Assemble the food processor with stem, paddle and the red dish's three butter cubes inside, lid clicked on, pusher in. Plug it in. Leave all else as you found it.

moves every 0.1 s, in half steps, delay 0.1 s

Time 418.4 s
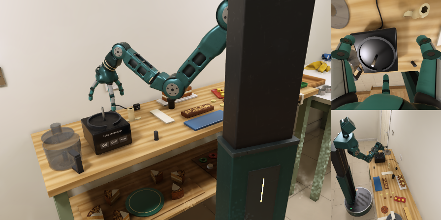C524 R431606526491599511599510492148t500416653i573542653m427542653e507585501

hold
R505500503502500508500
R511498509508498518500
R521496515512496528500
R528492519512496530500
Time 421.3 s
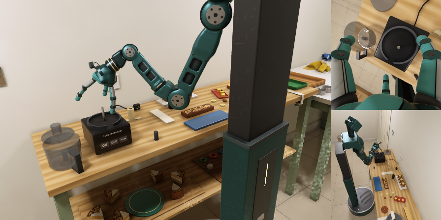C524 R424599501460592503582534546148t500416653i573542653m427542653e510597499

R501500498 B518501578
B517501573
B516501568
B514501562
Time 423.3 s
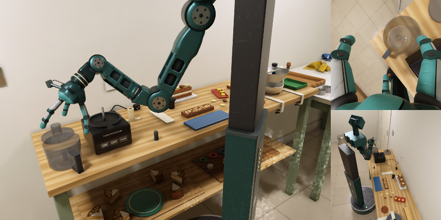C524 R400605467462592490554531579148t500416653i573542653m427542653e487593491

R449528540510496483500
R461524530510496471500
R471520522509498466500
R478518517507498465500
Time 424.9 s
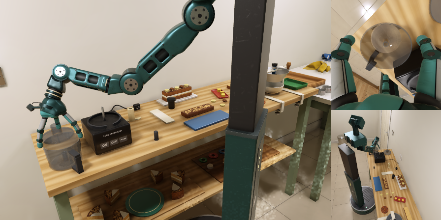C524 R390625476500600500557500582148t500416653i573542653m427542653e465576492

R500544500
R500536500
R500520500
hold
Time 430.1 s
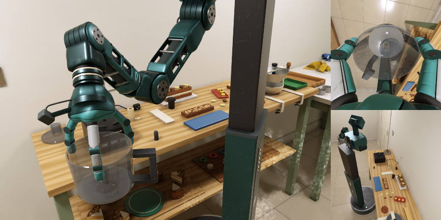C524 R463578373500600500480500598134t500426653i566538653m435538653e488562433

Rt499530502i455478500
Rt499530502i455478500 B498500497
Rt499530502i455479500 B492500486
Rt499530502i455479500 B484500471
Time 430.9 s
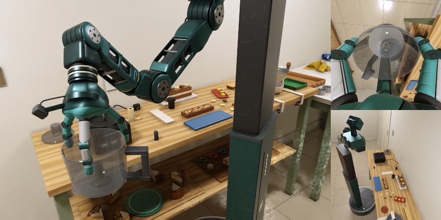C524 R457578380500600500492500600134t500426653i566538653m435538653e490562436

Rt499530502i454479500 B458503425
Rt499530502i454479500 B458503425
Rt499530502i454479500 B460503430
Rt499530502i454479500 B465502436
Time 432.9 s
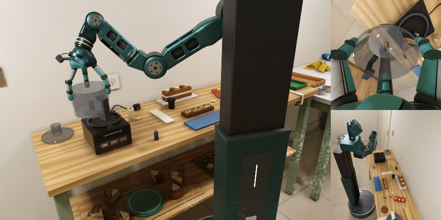C524 R425578485500600500566500575134t500426653i566538653m435538653e488562502

Rt499529502i454480500m543476499 B521499460
R503496490t499529502i454480500m543476499 B514499476
R502498489t499529502i454480500m543476499
Rt499529502i454481500m543476499
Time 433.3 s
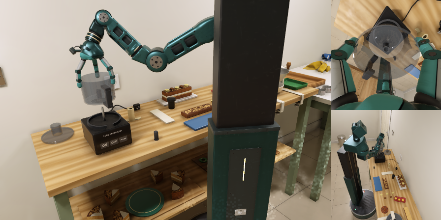C524 R425578513500600500575500567134t500426653i566538653m435538653e489562521

Rt499529502i454481500m543476499
R500498496t499529502i454481500m543476499
Rt499529502i454481500m543476499
Rt499529502i454481500m543476499
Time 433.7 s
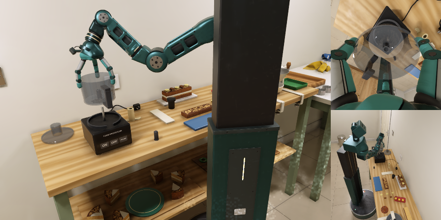C524 R425578511500600500574500567134t500426653i566538653m435538653e489562520

Rt499529502i454481500m543476499
Rt499529502i454481500m543476499
Rt499529502i454481500m543476499
Rt499528502i454481500m543476499
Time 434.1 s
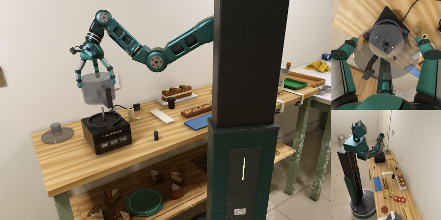C524 R425578511500600500574500567134t500426653i566538653m435538653e489562520

Rt499528502i454481500m543476499
R501502505t499528502i454481500m543476499
R502506513500502500500t499528502i454481500m543476499
R504516514500504500500t499528502i454481500m543476499
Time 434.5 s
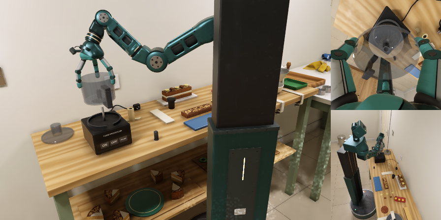C524 R425579511500600500574500567134t500426653i566538653m435538653e489562520

R503524506t499528502i454481500m543476499
R502522501t499528502i454481500m543476499
Rt499528502i454481500m543476499
Rt499528502i454482500m543476499
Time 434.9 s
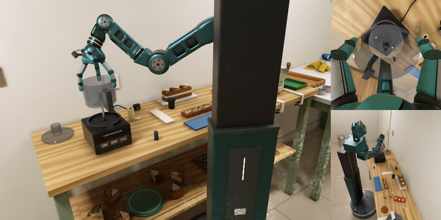C524 R425583513500600500576500566134t500426653i566538653m435538653e491565521

Rt499528502i454482500m543476499
Rt499528502i454482500m543476499
Rt499528502i454482500m543476499
Rt499528502i454482500m543476499
Rt499528502i454482500m543476499
R503498499t499528502i454482500m543476499
Rt499528502i454482500m543476499
Rt499528502i454482500m543476499
Rt499528502i454482500m543476499
R500500500t499528502i454482500m543476499
R501510498498500499500t499528502i454482500m543476499
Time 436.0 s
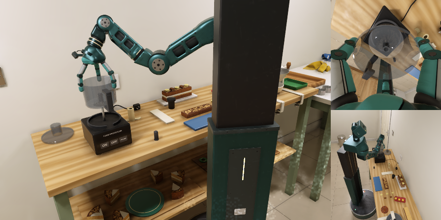C524 R425583513500600500576500566134t500426653i566538653m435538653e491565521

R501522498t499528502i454482500m543476499
R503528499t499528502i454482500m543476499
R502526501t499528502i454482500m543476499
R502528501t499528502i454482500m543476499
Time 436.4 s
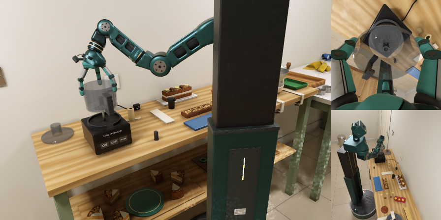C524 R425588513501600500576500565134t500426653i566538653m435538653e493567521

R502534501t499527502i454482500m543476499
R501544498t499527502i454482500m543476499
R501548498t499527502i454483500m543476499
R501548498t499527502i454483500m543476499
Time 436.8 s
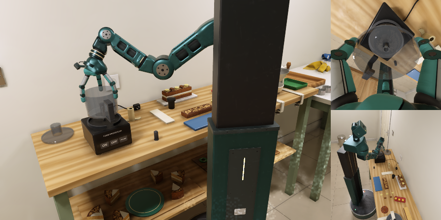C524 R425598513501600500576500565134t500426653i566538653m435538653e496572520

R500542500t499527502i454483500m543476499
R502532501t499527502i454483500m543476499
R502520501t499527502i454483500m543476499
Rt499527502i454483500m543476499
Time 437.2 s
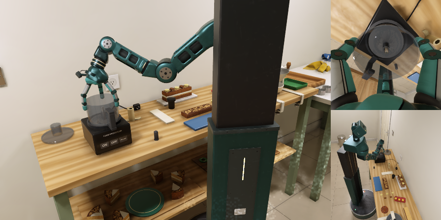C524 R425605513500600500576500566134t500426653i566538653m435538653e498575520

Rt499527502i454483500m543476499
Rt499527502i454483500m543476499
R500500500t499527502i454483500m543476499
Rt499527502i454483500m543476499
Rt499519502i468486503m530483502
Rt500505501i491497502m509495502
R502498501t500499500i501500500m499500500
R502496501t500499500i501501500
R500492500t500499501i501501501m499501501
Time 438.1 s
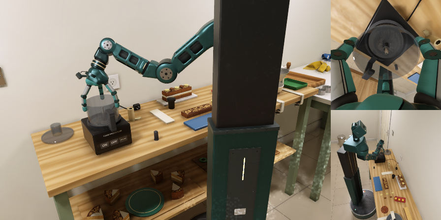C524 R425605513500600500576500566138t500424653i568539652m433539653e498575520

R500482500t500498501i501501501m499501501
R503472499t500493500i503502501m496502501
R505458499501500503500t500493499i504502500m495503500
R512450500499500509500m497502499
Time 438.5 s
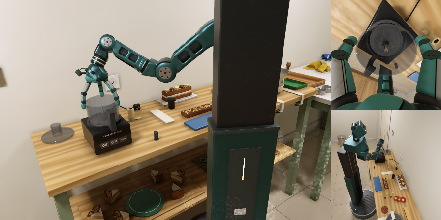C524 R426601513500600500576500565148t500418653i571541653m429541653e498574520

R523460500498500522500
R541478501500502532500
R556490500501502538500
R567496500501500538500t500504500i497498500m502499500
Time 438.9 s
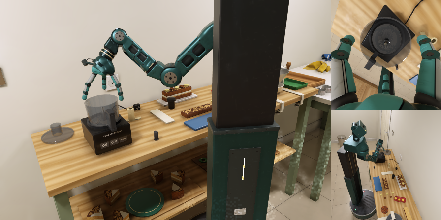C524 R432594513479598499574517565148t500415652i574542653m427542653e507584520

R583502500500500532500t500510500i492495500m507496500
R596508499498500522500t500512500i490494500m510494500
R605518499t500510500i491495499m510494500
R609530499501500498500t500507500i492495499m509495500
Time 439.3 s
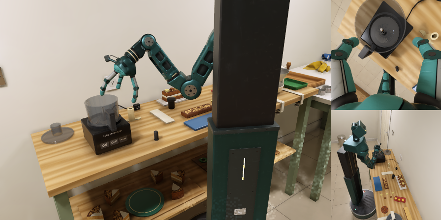C524 R448594513462592499570530565131t500426653i564537653m436537653e523594520

R605542499501500487500t500505500i491495500m509495500
R598552500500500477500t500505500i490494500m510494500
R583562500500500468500t500506500i490494500m510495500
R567570500500500461500t500507500i490494500m510494500
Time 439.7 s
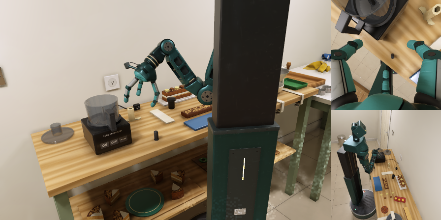C524 R470604513471596499573522565109t500434653i553531653m447530653e541601519

R553582501500500461500t500508500i490494500m510494500
R541588501500500465500t500508500i490494500m510494500
R528586500501500475500t500508500i490494500m510494500
R514574499501500487500t500509500i490494500m510494500
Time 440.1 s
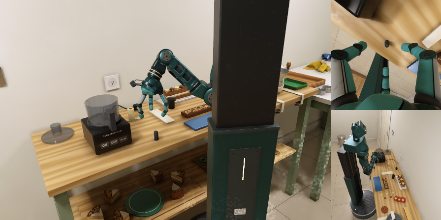C524 R481621513497600499576503565084t500444653i541524653m459524653e548603518

R504558500t500508500i489494500m511494500
R500540500t500511500i489494500m511494500
R500520500t500512500i494497500m505497500
Rt500512500i495497500m505497500
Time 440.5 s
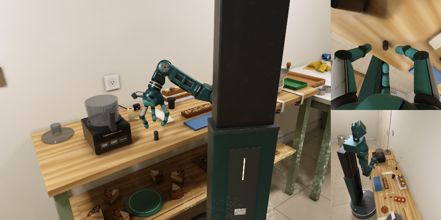C524 R482632513501600500576500565057t500456653i529517653m472516653e554603517

Rt500513500i497498500
Rt500504499i494496498m507496498
Rt500502500i499499500m501499500
R500504500500506500500t500505500i497498500m503498500
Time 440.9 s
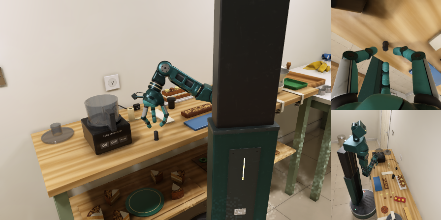C524 R482632513500600500576500565041t500467652i524514652m477513652e554603517

R498516499500518500500t500505500
R498530499500526500500t500506500
R498538499502528501500t500506498i493496497m507496497
R500542500502522501500t500501500i499500500m501500500
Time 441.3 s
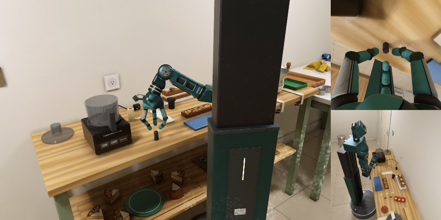C524 R482636513501600500584500554035t500473653i522512652m478512652e557604516

R501542498t500501500
R501536498499504502500
R500520500
R499506502500500500500m499501500
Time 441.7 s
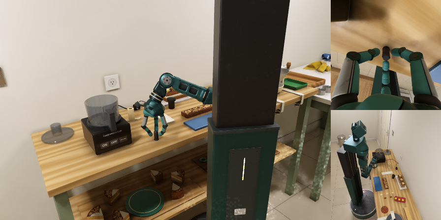C524 R482644513500600500588500547032t500475652i521512652m479512652e561604516

hold
Rt500504500i497498500m504498500
Rt500509500i492495500m509495500
Rt500509500i493496500m508496500
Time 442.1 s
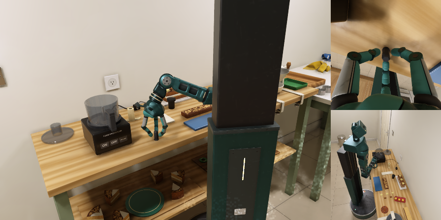C524 R482645513500600500588500548025t500479652i518511653m482510653e561604516

Rt500506497i491495496m508495496
Rt500501500i499499500m501499500
Rt500508497i490494495m510494495
Rt500519491i477487485m524486485
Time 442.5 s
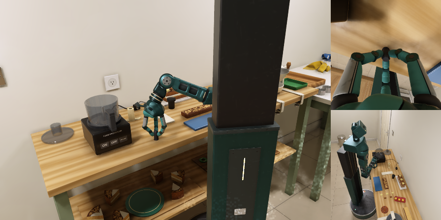C524 R482645513500600500588500548016t500483652i514508652m486508652e561604516

Rt500529482i466480471m535480471
Rt500528481i466480470m534480470
Ri466480471
Rt500527482
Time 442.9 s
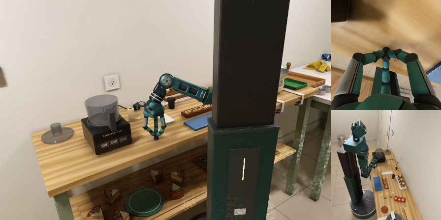C524 R482645513500600500588500548011t500486651i512507651m488507651e561604516

hold
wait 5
R500476500
R497450501499500502500
R490424501500500507500
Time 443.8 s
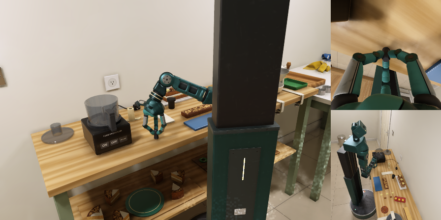C524 R482641513500600500588500548011t500486651i512507651m488507651e560604516

R486410501499500513500
R477398500499498521500
R468396500501498526500
R459398499501498531500
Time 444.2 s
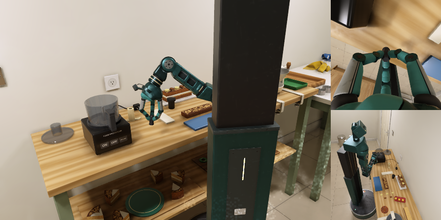C524 R477619513486599500587513548011t500486651i512507651m488507651e553603517

R452402499501496531500
R443404501500496528500
R437408500500496523500
R432412502500496516500
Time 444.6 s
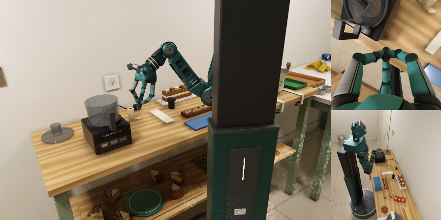C524 R467601513468595499582528550011t500486651i512507651m488507651e545602518

R427416501501496510500
R420420502501494505500
R417426500502494504500
R414436500502494497500
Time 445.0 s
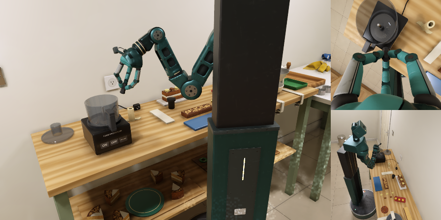C524 R449582513461592499577533554011t500486651i512507651m488507651e518591520

R413450502502496485500
R420470502501496475500
R432488502500496468500
R443510501501496463500
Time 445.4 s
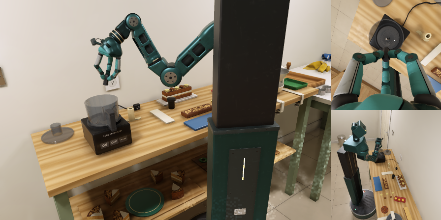C524 R434576513474597498580522556011t500486651i512507651m488507651e503579521

R455528501501498463500
R469550501500498472500
R481562500500498481500
R491558499502500489500
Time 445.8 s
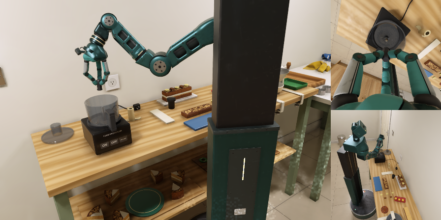C524 R426584513499600499581501558011t500486651i512507651m488507651e493567521

R497542501
R500524500500500500500
R502510501499500502500
hold
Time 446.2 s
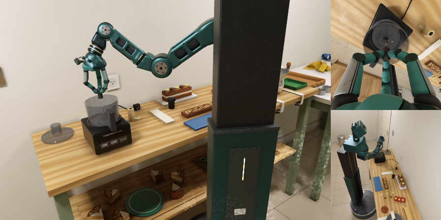C524 R425590513501600499581499558011t500486651i512507651m488507651e494569520

hold
R500512500
R500526500
R501534498
